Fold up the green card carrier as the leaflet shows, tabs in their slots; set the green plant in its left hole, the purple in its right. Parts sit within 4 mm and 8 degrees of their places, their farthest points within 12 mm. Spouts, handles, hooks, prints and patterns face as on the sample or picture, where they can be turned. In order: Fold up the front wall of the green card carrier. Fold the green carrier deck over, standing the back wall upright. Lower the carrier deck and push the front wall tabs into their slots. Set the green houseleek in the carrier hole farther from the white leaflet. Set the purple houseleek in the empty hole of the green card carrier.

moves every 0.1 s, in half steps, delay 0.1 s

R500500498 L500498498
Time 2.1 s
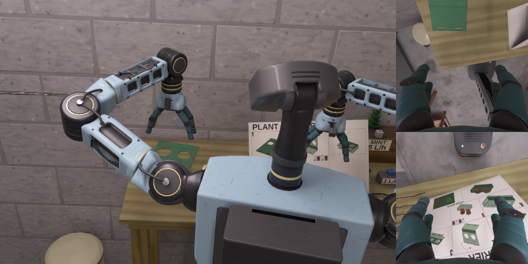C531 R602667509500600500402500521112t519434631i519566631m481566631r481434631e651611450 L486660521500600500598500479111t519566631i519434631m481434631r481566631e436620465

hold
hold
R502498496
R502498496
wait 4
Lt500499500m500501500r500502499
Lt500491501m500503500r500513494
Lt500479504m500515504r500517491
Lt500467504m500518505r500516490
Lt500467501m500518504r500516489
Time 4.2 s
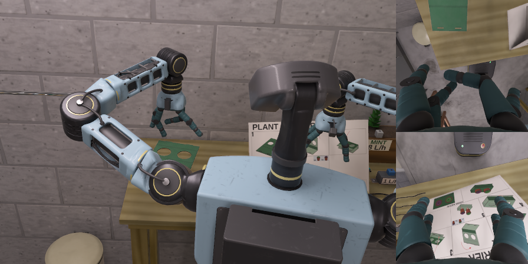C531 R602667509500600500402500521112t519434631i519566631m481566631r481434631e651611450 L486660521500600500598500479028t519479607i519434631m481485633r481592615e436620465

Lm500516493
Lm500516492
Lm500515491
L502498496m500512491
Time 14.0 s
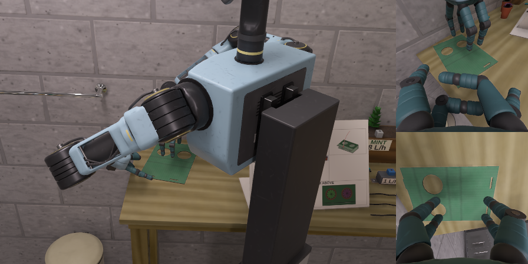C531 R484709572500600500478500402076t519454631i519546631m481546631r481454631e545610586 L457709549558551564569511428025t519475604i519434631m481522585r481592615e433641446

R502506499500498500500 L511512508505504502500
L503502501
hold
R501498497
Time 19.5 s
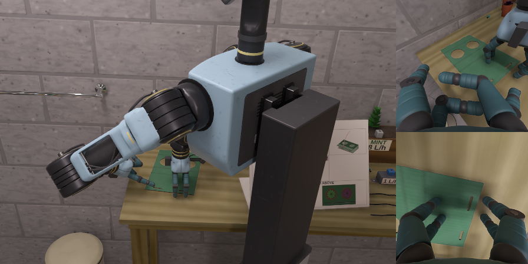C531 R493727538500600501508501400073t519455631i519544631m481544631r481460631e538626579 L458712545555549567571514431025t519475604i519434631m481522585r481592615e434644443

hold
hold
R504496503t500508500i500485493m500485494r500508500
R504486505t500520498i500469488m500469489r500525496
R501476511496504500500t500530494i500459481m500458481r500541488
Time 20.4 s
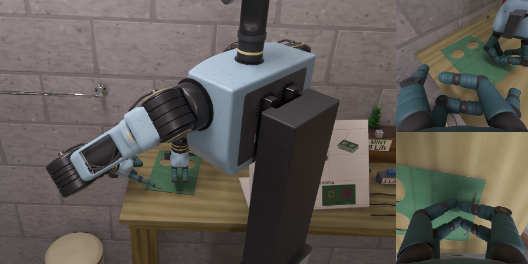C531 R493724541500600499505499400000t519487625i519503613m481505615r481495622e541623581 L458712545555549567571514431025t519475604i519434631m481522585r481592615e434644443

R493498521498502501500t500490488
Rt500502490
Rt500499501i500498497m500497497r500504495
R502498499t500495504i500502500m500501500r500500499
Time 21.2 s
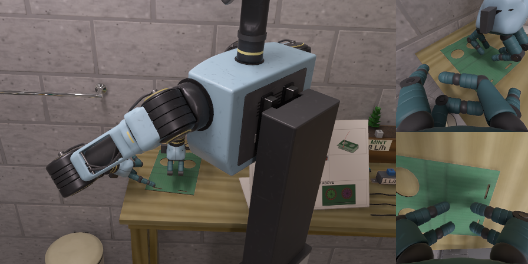C531 R489723548500600496501496400025t519477610i519518607m481518607r481482607e542623582 L458712545555549567571514431025t519475604i519434631m481522585r481592615e434644443

R453500599496510500500t500494502i500511506r500488506
R450500616494512501500m500513507
R455500627494512501500
R464500631494514501500
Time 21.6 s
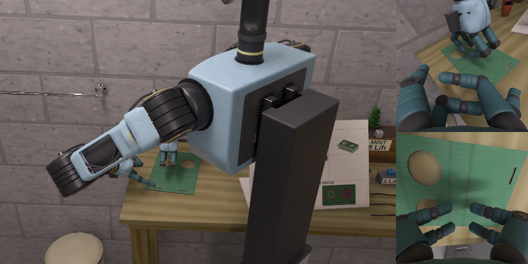C531 R481723563500600493496493400026t519478609i519520608m481520608r481479608e542624582 L458712545555549567571514431025t519475604i519434631m481522585r481592615e434644443

R479502626495514503500
R492506615496512502500
R502518599
R507532581
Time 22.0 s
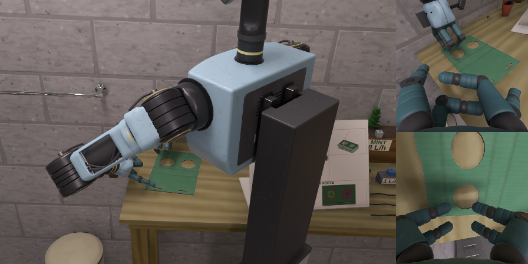C531 R476724584499599489489489401030t519477609i519523609m481523609r481477609e541628580 L458712545555549567571514431025t519475604i519434631m481522585r481592615e434644443

R508540556
R508540530
R504534509
R504528498
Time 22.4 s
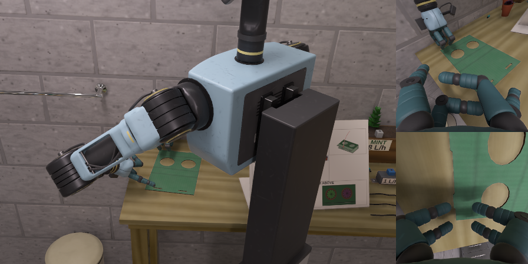C531 R477729596499599488487488402030t519477609i519523609m481523609r481477609e536634573 L458712545555549567571514431025t519475604i519434631m481522585r481592615e434644443

R503518496
hold
hold
Rr500499501
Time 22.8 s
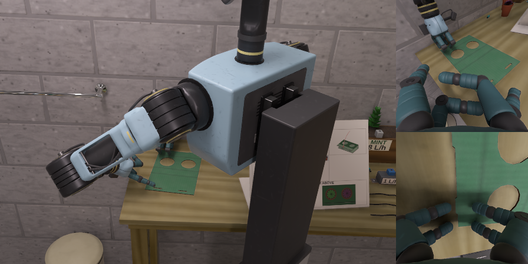C531 R477733596499599489487489401029t519477608i519523609m481523609r481478608e533637569 L458712545555549567571514431025t519475604i519434631m481522585r481592615e434644443

Rt500499501
Rt500499502r500499502
hold
Rr500498502
R504502494r500498502
R505502487498498501500t500498502
R506500479496496502500
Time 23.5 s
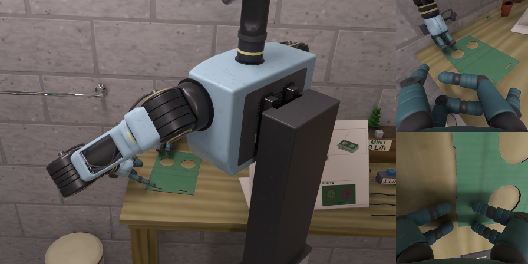C531 R477733596499599490487489401029t519478608i519523609m481523609r481478608e533637569 L458712545555549567571514431025t519475604i519434631m481522585r481592615e434644443

R506500468496492500500t500498502r500498502
R507502461496490500500t500499502r500498502
R508502454497486499500
R507502450498486501500
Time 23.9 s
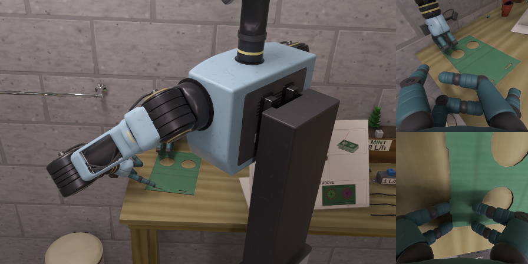C531 R477733593499599488491488401030t519476609i519523609m481523609r481476609e536635572 L458712545555549567571514431025t519475604i519434631m481522585r481592615e434644443

R505502446498484501500
R503504447496484500500t500500501r500500501
R503504447496484500500
R501504448496486500500
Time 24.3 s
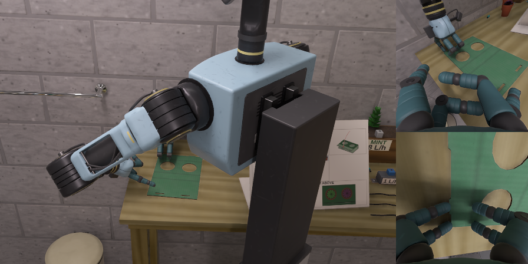C531 R477732585500599488500488401030t519476610i519523609m481523609r481476610e538634575 L458712545555549567571514431025t519475604i519434631m481522585r481592615e434644443

R499504449497486499500
R498504450497486499500
R498504454497486499500
R499504462498490501500
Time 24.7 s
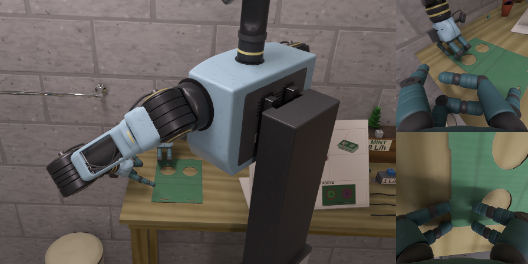C531 R477732578501599487508487401030t519476610i519523609m481523609r481476610e538633575 L458712545555549567571514431025t519475604i519434631m481522585r481592615e434644443

R501504475498494501500t500501500r500501500
hold
hold
hold
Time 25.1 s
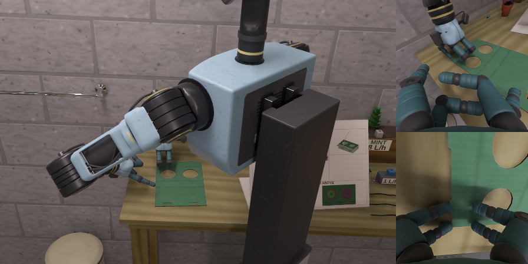C531 R476733573501599487512487402029t519477609i519523609m481523609r481477609e538633575 L458712545555549567571514431025t519475604i519434631m481522585r481592615e434644443

hold
L509506500
R503502496497502499500t500499500 L514516502
R504502498497506499500 L521532503500502500500
R503504501500510500500 L521544503
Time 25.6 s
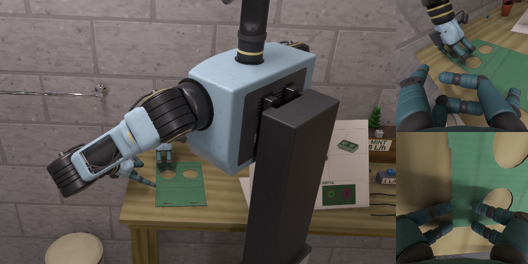C531 R476733573501599487512487402029t519477609i519523609m481523609r481477609e538633575 L459713545555549567571514431025t519475604i519434631m481522585r481592615e435645443

R504504503500510500500t500499501r500499501 L516546501
R505502502500508500500 L511542499
R505502502 L504536500
L501534502
